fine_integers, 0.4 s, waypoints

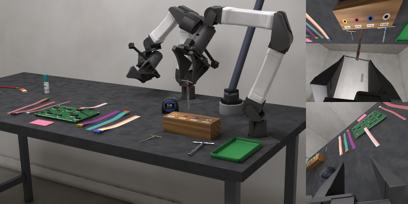R 300 -381 928, 70 53 -48, 40 -84 -35, 75. L 276 180 1010, 63 14 -76, -24 97 -3, 68. Camera 1022 1816 1405, -34 -91 -26, -93 35 -3
29996,-38105,92843,-23155,-2770,-11870,7500,27582,18004,100981,-3097,24170,762,6847

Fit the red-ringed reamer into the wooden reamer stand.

29995,-38106,92842,-23155,-2770,-11870,7500,26866,16145,99978,-1770,24211,326,6536
